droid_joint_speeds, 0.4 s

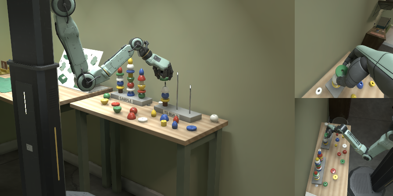R joints 30 8 120 -12 -85 53, 559 -284 213, 42 10 -90, 22 -97 -1, 30, tips 20 21 149, 20 85 150, 8 54 76, -13 51 68. Torso joints 677. Camera -1237 -1545 738, 76 59 -28, 61 -79 0

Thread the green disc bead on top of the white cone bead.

[-0.06, 0.05, -0.13, -0.04, 0.04, 0.06, 0.88, 0.000, 0.000, 0.000, 0.000, 0.000, 0.000, 0.000, 0.000, 0.000, 0.000, 0.000, 0.000, 0.000]
